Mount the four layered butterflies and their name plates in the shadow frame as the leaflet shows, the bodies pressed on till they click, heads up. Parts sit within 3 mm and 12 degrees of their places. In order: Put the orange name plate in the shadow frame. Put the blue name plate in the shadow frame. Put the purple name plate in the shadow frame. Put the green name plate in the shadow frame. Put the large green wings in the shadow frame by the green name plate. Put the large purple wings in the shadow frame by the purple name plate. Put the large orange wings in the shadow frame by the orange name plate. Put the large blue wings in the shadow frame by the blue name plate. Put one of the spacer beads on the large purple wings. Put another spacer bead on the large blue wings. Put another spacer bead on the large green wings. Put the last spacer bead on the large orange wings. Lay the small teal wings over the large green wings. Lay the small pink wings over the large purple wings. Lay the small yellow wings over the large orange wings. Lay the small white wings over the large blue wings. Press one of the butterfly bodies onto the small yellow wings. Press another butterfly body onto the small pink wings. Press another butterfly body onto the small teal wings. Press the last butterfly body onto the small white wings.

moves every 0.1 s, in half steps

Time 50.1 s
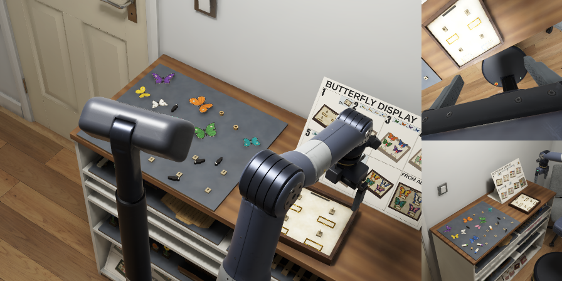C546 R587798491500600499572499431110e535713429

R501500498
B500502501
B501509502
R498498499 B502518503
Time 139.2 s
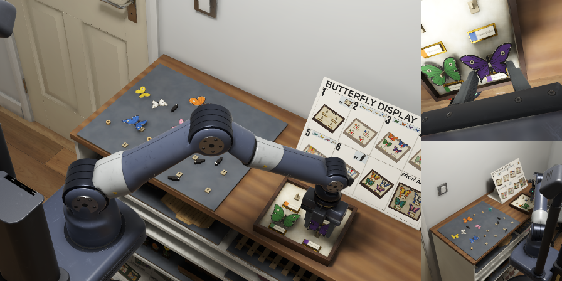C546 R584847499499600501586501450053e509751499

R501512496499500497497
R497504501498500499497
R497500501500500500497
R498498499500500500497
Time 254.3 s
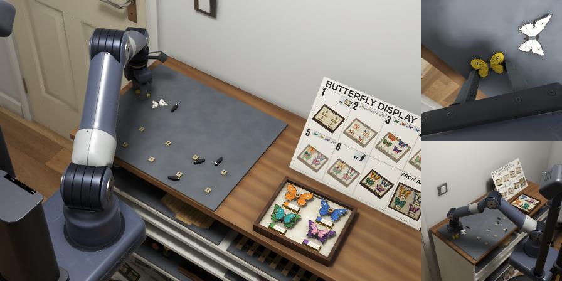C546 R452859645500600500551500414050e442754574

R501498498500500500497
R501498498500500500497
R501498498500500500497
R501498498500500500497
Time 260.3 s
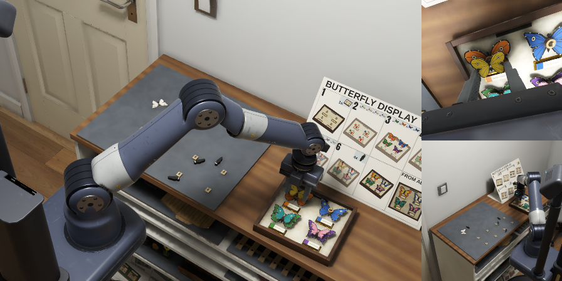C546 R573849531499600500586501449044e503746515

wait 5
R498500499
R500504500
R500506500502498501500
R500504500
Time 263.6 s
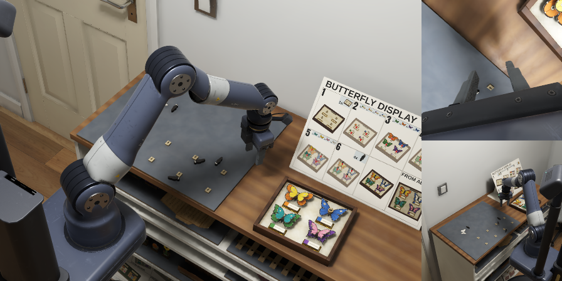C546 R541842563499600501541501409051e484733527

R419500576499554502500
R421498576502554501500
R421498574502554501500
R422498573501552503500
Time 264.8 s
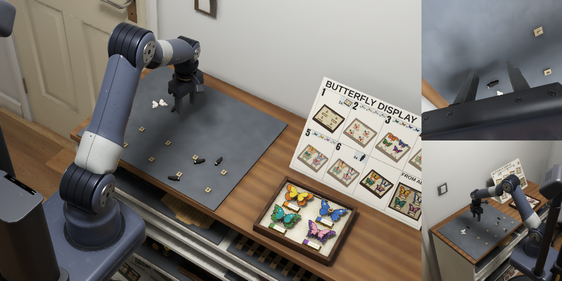C546 R492842612500600500432500427051e460733551

R424500573501554503500
R421504574499552502500
R425512570500544500500
R432522564500534500500
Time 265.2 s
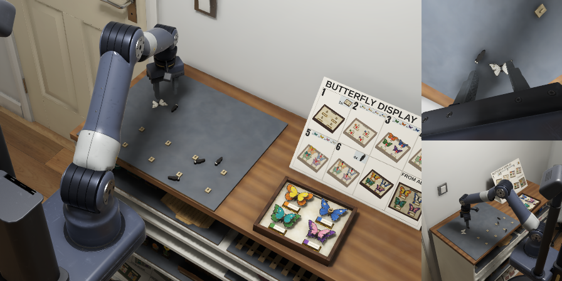C546 R473844630500600500408500460051e453739560

R449530549502524501500
R470532527502512501500
R487528512
R497520503
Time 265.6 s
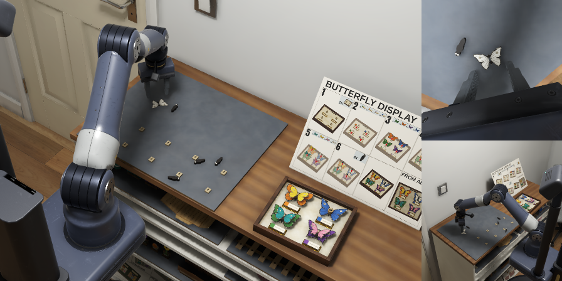C546 R468851636500600500405500468051e450745567

R498510499
hold
hold
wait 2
R501498496
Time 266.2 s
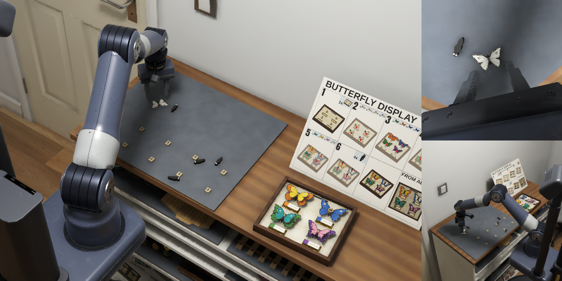C546 R467852637500600500405500467051e450746568

R504498495
hold
hold
hold
R501506498
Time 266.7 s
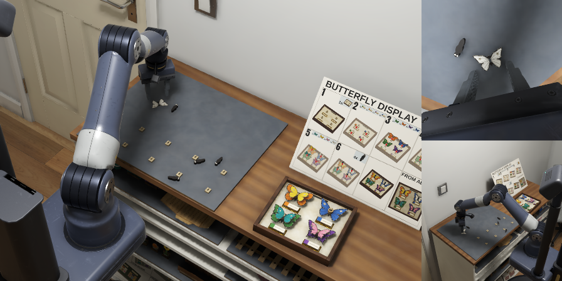C546 R468852636500600500405500467051e450746567

R500516500
R500524500
R500526500
R501520498
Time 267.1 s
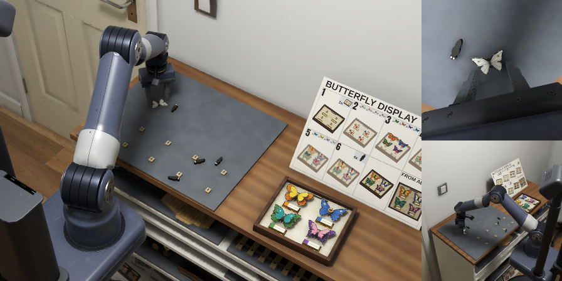C546 R468857637500600500405500467051e450749570

R501512498
hold
hold
R501498496500500500497
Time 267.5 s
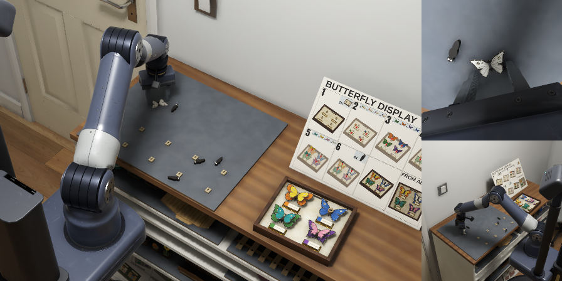C546 R468859637500600500405500467051e451749570

hold
R499498497500500500497
R499498497500500500497
R501498498500500500497
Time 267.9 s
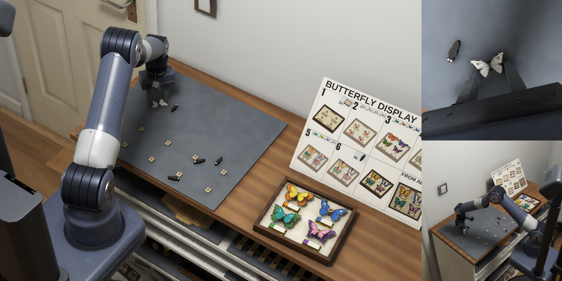C546 R468859637500600500405500467045e451750570

R501498498500500500497
R501498498500500500497
R499498497500500500497
R500498496502500501497
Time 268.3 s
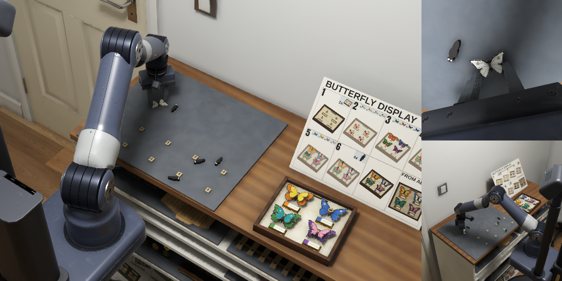C546 R468859637500600500405500467040e451750570

hold
R501498498500500500497
R501498498500500500497
R501498498500500500497
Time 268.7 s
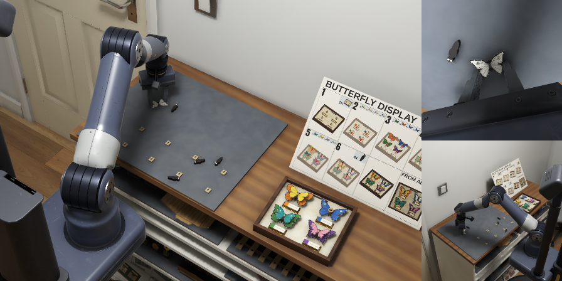C546 R468859637500600500405500467040e451749570

R501498498500500500497
R501498498500500500497
R501496498500500500497
R501488498500500500497
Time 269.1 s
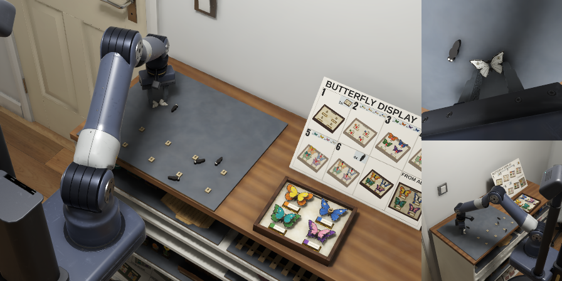C546 R468858637500600500405500467040e451750570

R501476496500500500497
R506458490500500500497
R519446479500498500497
R539444461500488500497
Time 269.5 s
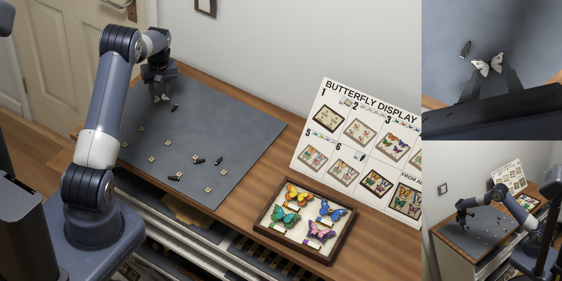C546 R470851635500600500406500467040e451745566

R558452445500480500497
R571464433500470500500
R577476429500462500497
R578486427500458500497
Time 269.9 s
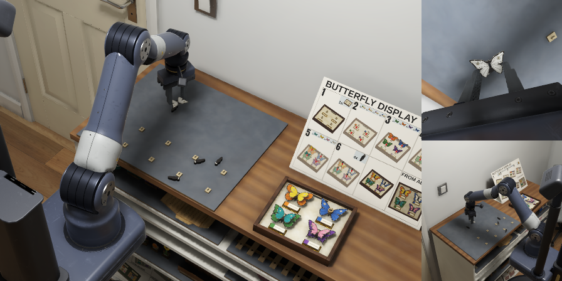C546 R486842620500600500417500444040e457736556

R578494427498456499497
R578498427498456499497
R578498427500456500497
R575498429500458500497
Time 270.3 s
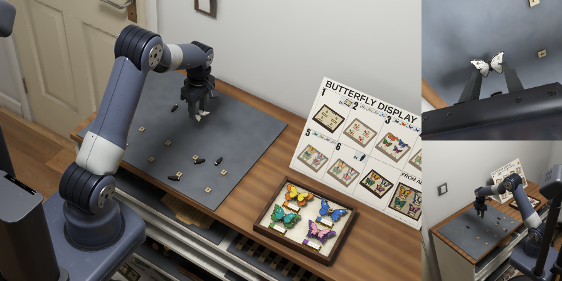C546 R503842604499600500440499420040e465733548

R578498427498458499497
R578498427498456499497
R577498429500456500500
R575500429500458500500
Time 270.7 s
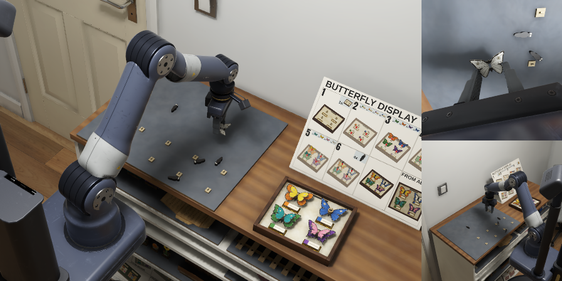C546 R520842588499600499470499405040e472732541

R578500427500456500500
R578498427498456499497
R577498429498456499497
R575500429500456500500
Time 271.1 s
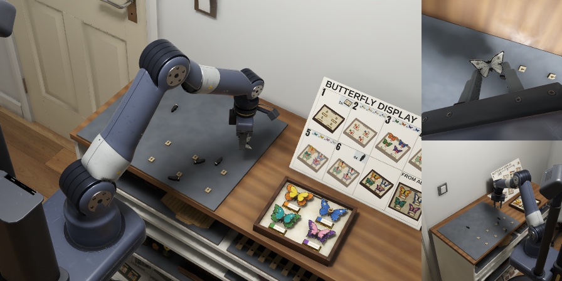C546 R537842572499600499503499400040e481733534

R578500427499456502500
R575498429499458502500
R577498429500456500497
R575500430500456500500
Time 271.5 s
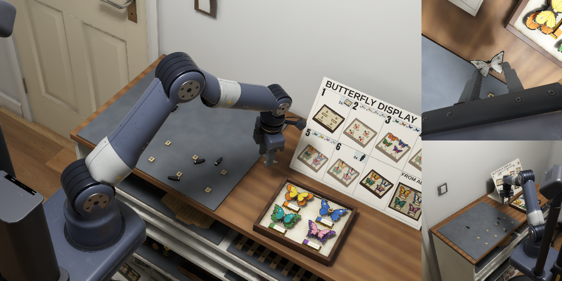C546 R554842557497600498535499407040e490737527

R577498429500458500500
R577498429500458500500
R575498429500456500500
R575500429500456500500
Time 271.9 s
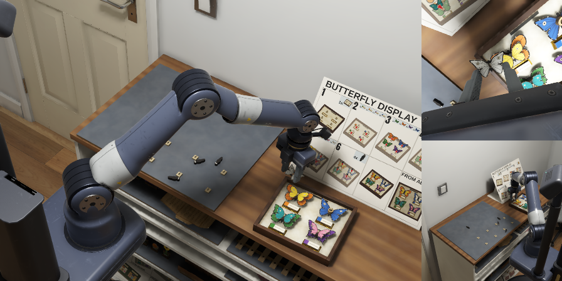C546 R571842541497600498564500423040e499744521

R577500429500456500500
R577502429500458500500
R575504430500464500500
R568510436498472499500
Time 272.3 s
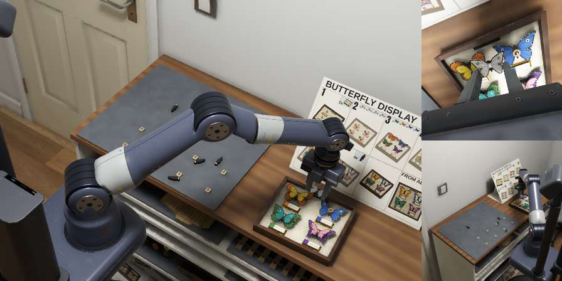C546 R588843525496600497583502445040e510755514

R559516444499482497500
R541520462501490498500
R524522477
R511520489
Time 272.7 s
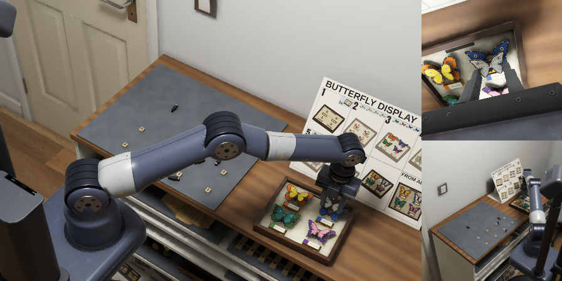C546 R596847518497600497587502451040e516766510

R501514496
hold
hold
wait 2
R497498501
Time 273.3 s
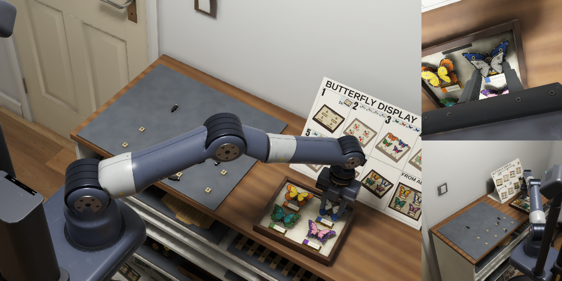C546 R596849518497600497587501451040e517767509

R495498502
hold
R497498501
hold
hold
